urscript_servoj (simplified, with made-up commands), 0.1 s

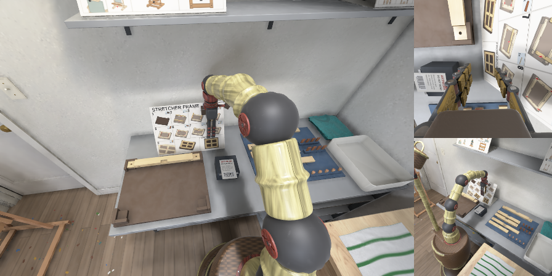R joints -15 22 19 74 0 65 -83, 670 172 982, 0 1 -100, 99 13 0, 51. Torso joints 125. Base. Camera 57 193 1614, 66 -1 -75, -1 -100 0
servoj([-0.2580, 0.3923, 0.3328, 1.2858, 0.0081, 1.1270, -1.4509])
rq_move(157)
set_torso([0.125])
set_base([0.000, 0.000, 0.0000])

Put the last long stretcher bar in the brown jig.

servoj([-0.1676, 0.4144, 0.3256, 1.2615, -0.0014, 1.1360, -1.5368])
